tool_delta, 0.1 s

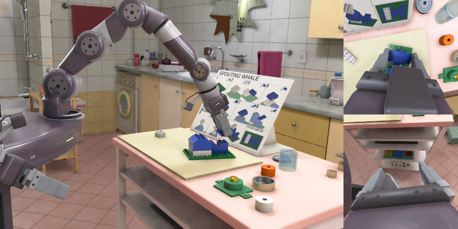R -247 298 677, 59 58 56, 71 -4 -70, 94. L 185 292 1149, 41 91 9, 19 2 -98, 62. Base. Camera 391, 1 21 98, 100 -2 0

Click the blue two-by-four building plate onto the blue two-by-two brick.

L500499501500500500491
